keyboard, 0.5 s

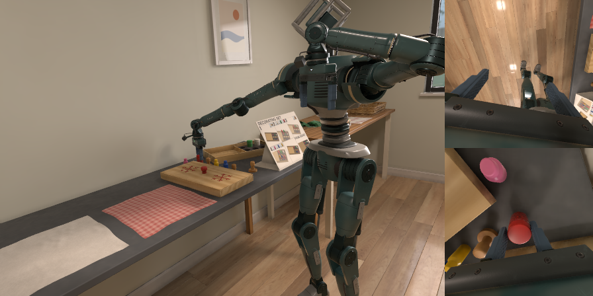R -177 489 1724, 0 100 1, -41 -1 91, 43. L 287 114 908, 0 100 0, -42 0 91, 110. Base. Camera 1336, -2 25 97, 100 8 0

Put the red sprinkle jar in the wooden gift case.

R> a3 r9 w1 x7
